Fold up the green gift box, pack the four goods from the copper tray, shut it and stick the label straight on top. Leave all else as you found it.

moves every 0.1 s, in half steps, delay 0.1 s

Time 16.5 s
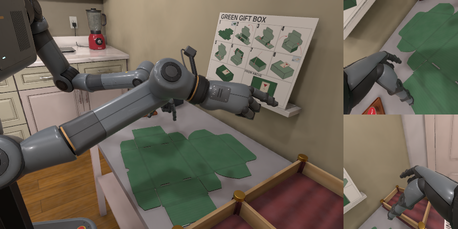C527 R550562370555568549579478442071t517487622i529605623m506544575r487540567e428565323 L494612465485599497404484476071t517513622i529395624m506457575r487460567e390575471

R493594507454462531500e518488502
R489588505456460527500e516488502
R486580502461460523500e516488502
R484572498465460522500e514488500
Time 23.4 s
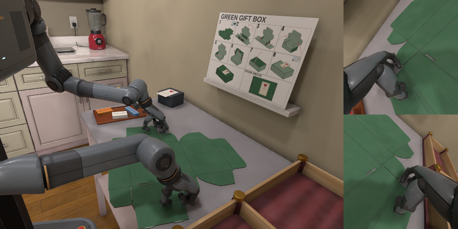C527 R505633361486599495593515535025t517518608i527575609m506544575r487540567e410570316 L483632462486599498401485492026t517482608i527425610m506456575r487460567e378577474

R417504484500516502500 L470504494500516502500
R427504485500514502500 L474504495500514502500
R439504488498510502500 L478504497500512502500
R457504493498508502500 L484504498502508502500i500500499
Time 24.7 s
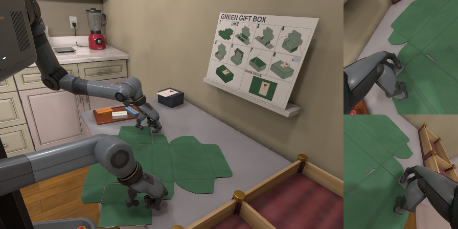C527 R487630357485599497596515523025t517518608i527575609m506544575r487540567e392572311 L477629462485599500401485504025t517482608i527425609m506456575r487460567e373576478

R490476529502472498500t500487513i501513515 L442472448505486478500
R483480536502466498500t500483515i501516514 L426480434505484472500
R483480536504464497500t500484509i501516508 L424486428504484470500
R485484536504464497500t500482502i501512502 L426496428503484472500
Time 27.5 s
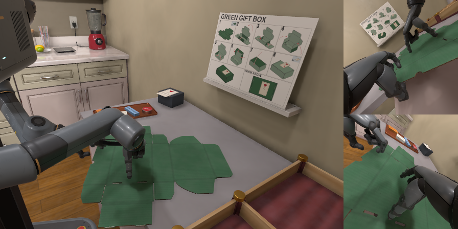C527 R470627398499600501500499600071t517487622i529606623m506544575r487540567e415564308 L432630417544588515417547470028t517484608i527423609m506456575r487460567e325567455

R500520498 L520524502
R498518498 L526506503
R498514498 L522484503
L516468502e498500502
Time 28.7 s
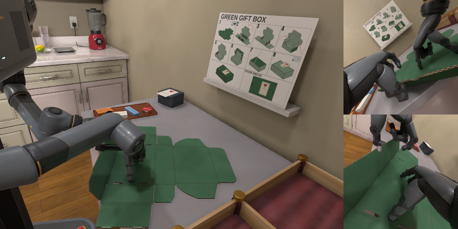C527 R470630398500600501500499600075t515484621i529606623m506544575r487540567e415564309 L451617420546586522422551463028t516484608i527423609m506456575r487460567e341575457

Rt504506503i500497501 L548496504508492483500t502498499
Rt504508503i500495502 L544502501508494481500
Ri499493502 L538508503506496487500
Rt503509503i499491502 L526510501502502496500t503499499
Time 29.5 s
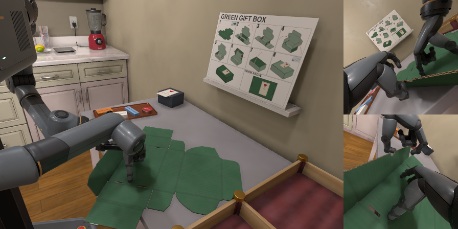C527 R470630398500600501500499600072t517485621i529603624m506544575r487540567e415564309 L452616421552583518421556474026t519483607i527423609m506456575r487460567e341575464

Rt503510503i499487503 L447516538496530514500
Ri499487503 L461518552496530516500t499501501
L478516564496530516500t498501501
Rt501509503 L492514567496528514500
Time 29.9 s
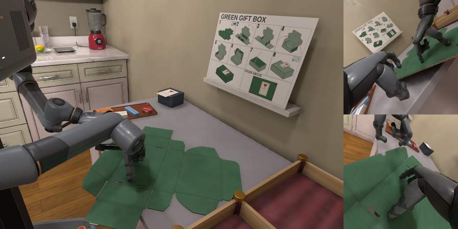C527 R470630398500600502500498600069t518487622i529601625m506544575r487540567e415564309 L443619429546588506412547490027t519483607i527423609m506456575r487460567e334568478

L499508544497518508500
hold
Ri499490502
hold
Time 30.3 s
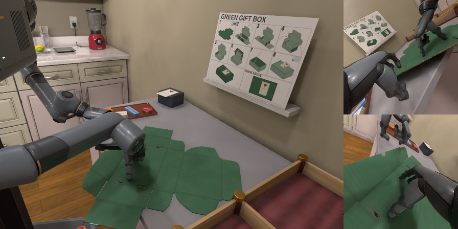C527 R470630398500600502500498600067t518488622i528600625m506544575r487540567e415564309 L442620437543590499410543499027t517484608i527423609m506456575r487460567e333561490

Rt500507502
hold
Rt500506502
L504502500
Rt500506502
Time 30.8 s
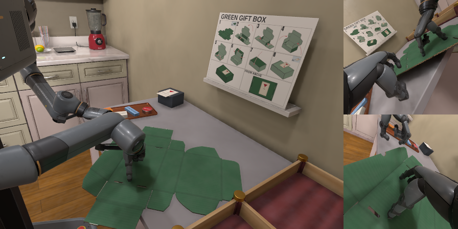C527 R470630398500600502500498600067t518488622i528599625m506544575r487540567e415564309 L442620437543590500410543499027t517484608i527423609m506456575r487460567e333561490

R499516496496500500500
hold
Rt499505502
hold
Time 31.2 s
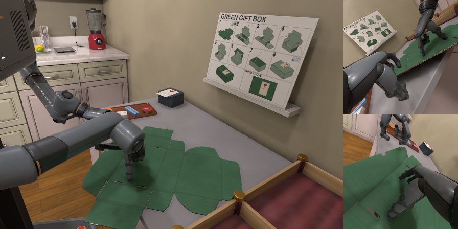C527 R470630398500600502500498600066t517489622i528599625m506544575r487540567e415564309 L442620437543590500410543499027t517484608i527423609m506456575r487460567e333561490

Rt499504501
hold
hold
R501496494496502501500 L509512477500498498500
R503478492496506501500 L518524454500496496500
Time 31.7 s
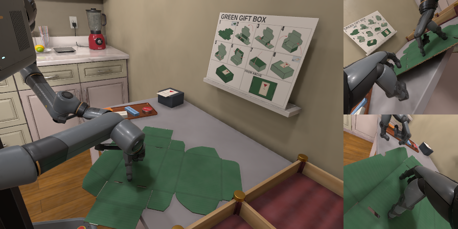C527 R470629398500600501501499600063t517490623i528595626m506544575r487540567e415564309 L443622435543590500410543498027t517484608i527423609m506456575r487460567e334563488

R515476494498518500500t500501500 L521528444501496494500
R523486493500530500500t500496499i501510498 L517526448501496494500
R525494493500534500500i501514497 L510514469
R525500493500534500500i501513497 L503504490500500498500
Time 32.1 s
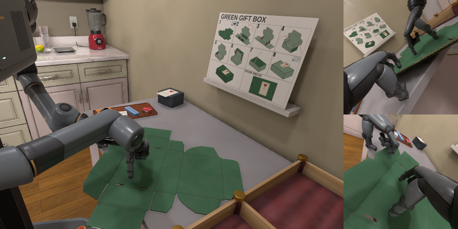C527 R474626396499600501517500599064t516490623i528596626m506544575r487540567e413565308 L446626425547588502412547496027t517484608i527423609m506456575r487460567e338569480

R516502498500522498500 L500502502
hold
R500500498
hold
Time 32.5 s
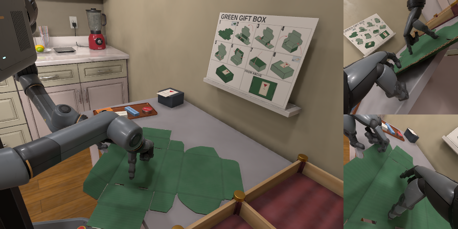C527 R476626396500600501530499595070t516488622i529605624m506544575r487540567e410567309 L447627425547588502412547496027t517484608i527423609m506456575r487460567e338569479

hold
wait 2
L498500500
hold
hold
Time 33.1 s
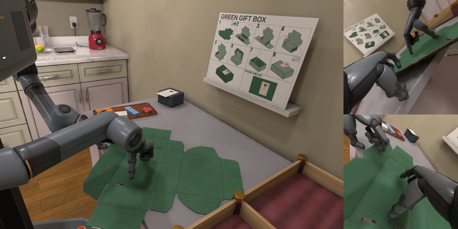C527 R476626396500600501530499596070t516488622i529605624m506544575r487540567e410567309 L446627425547588502412547496027t517484608i527423609m506456575r487460567e338569479

hold
Rt501499499i500502499
Rt500493497i501509496m500504512r500500506
Rt500485493i502517490m500528534r500510529
Rt500479487i503523484m500565537r497547547
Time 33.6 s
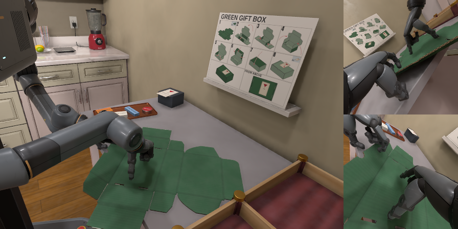C527 R476626396500600501530499596076t517484620i529607623m506545582r487540570e410566309 L446627425547588502412547496027t517484608i527423609m506456575r487460567e338569479

Rt500482488m500579519r494575535
Ri501510490m500558500r493575510
Ri501505494m500527493r496545493
Rt500497496m500511495
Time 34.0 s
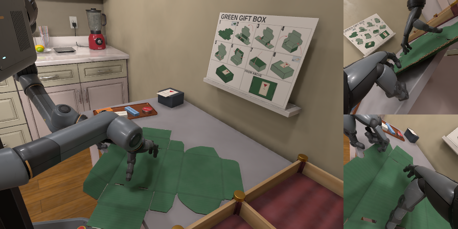C527 R476626396500600501530499596096t517465609i532629607m506625610r481621610e410566309 L446627425547588502412547496027t517484608i527423609m506456575r487460567e338569479

Rt500498497r499510494
hold
R500504500t500505505i500496503m500497503r500499503
R500514500t500510509i499491508m500490508r501492507
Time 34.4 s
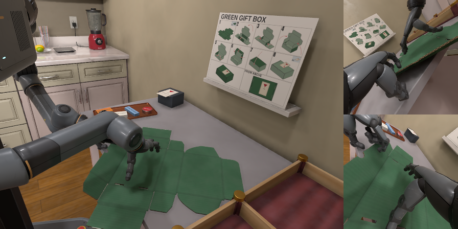C527 R476626396500600501530499596096t516464607i532629606m506630608r480629605e410567309 L446627425547588502412547496027t517484608i527423609m506456575r487460567e338569479

R500522500t500507507i500499501m500500499r500495504
R500524500t500500499i500501500m500500501r500497502
R500522500t500501501i500498502m500497503r500497503
R500516500t500503502m500496504
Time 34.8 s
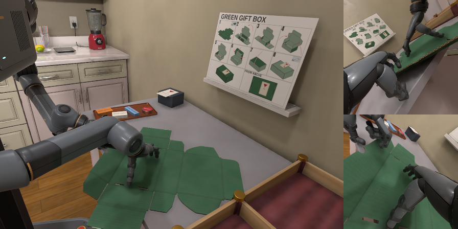C527 R476631396500600500529500596096t516469612i531627609m506627611r480623610e410567310 L446627425547588502412547496027t517484608i527423609m506456575r487460567e338569479

R500512500i499494504m500495504 L498500500500498500500
R498506500500496500500t500505502i500498501m500499500 L494500497500496500500
R496506501500492502500t500512506i500494502m500496501 L489500493500492500500
R494508501500486502500t500521509i500490504m500493502 L482500486500486500500
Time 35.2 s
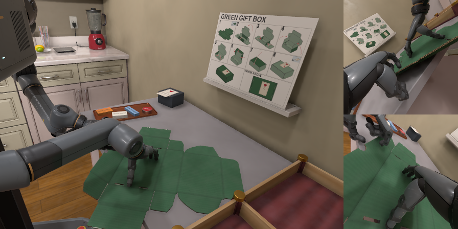C527 R476632396500600500528500596096t517471614i531621613m506624614r481620613e410567310 L445627424547588503412547494027t517484608i527423609m506456575r487460567e338569479

R492506503500480500500t500525511i500489505m500491503 L474500481500480500500
R489508505500476500500t500524509i500492504 L471500476500478500500
R487512504502476500500i500495502 L471502474500476500500
R489514505504478502500i500497501m500498501 L477500477500478500500
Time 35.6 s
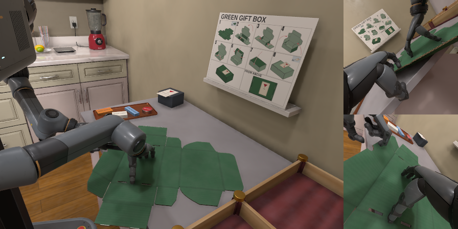C527 R475631397500600499513501599096t516484620i530611618m506616616r481620613e414565310 L439626420546588510414548481027t517484608i527423609m506456575r487460567e334570471

R489516505504480502500t501511504 L480500479500482502500
R492518503504484500500t501508503 L488500486500486502500
R494518499504490500500t501506502i501501500 L493502491500490500500
Rt501504502i501502500m500501501
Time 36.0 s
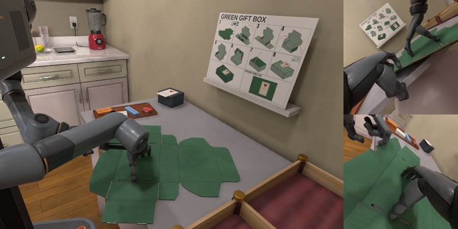C527 R473631398501600498501502600096t516487621i530609618m506615617r481620613e418564310 L435626417544588516417547470027t517484608i527423609m506456575r487460567e331571462

R496518498t501502500
Rt501498499i501503500m500502501
R496518498504498502500t501496498i501504499m500503500
Rt501495498i501504499
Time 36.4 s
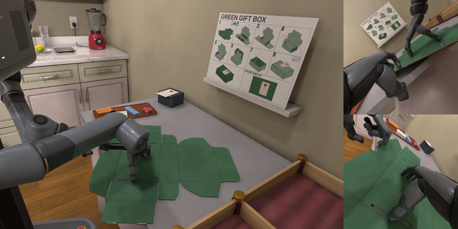C527 R473631398501600499500501600096t516484620i530613618m506615618r481620613e418564310 L435626416544588516418547469027t517484608i527423609m506456575r487460567e331571461

Rt501495498i500503499m500503500 L502500500
Rt501495498i500503499m500503500
Rt501495498i500502499
Rt501496498 L502500498
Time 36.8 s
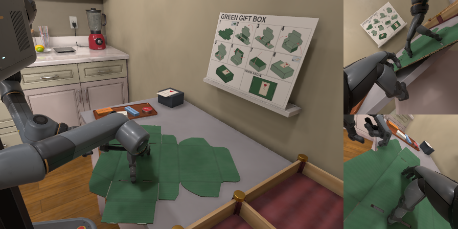C527 R473631399501600500499500600096t516479618i530617617m506618617r481620613e418564310 L435626416544588516418547469027t517484608i527423609m506456575r487460567e331571461

Ri500501499
Rt501497498
Rt501497499m500502500
Rt501497499
R499512496
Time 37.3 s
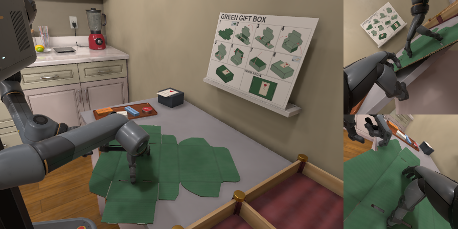C527 R473632398501600501499499600096t516475616i530618616m506619617r481620613e418564310 L435626416544588516418547469027t517484608i527423609m506456575r487460567e332571461

R499502496 L512502501
R500492496t501500500 L524502505
R509488509496506501500 L529502508
R519490523494512501500t500499500i500501500 L529502510
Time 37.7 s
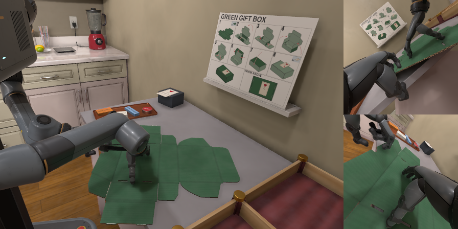C527 R473630398500600500500500600096t517475616i530618616m506620617r481620613e418563310 L438627417544588516418547469027t517484608i527423609m506456575r487460567e333572460

R515502522494510501500t500498499 L529502510
R505514511t500498499 L527504509
R500520502 L527504507
R498524498 L530500506
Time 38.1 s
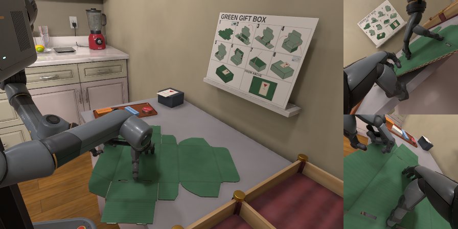C527 R476631402499600497505503600096t517474616i531619616m506621616r481620613e420565314 L444627419544588516417547469027t517484608i527423609m506456575r487460567e337573460

R499524496 L528486503500506500500
Rm500495503 L524470501500512500500e506502519
Ri500499500 L528462501
Rm500494503 L534464502500500502500
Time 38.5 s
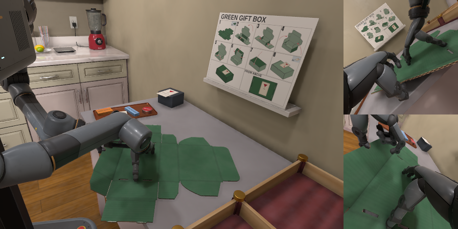C527 R476632402500600500505500600096t517473615i531620616m506624615r481620613e420565314 L450623419545588514416548473028t517484608i527423609m506456575r487460567e339574461

R497520494m500493504 L538470501500494500500
L544476501500494496500t500500499e531512490
Rm500492504 L546482502503494492500e547514508
R497520494492500503500m500491504 L546488502506492487500e559514515
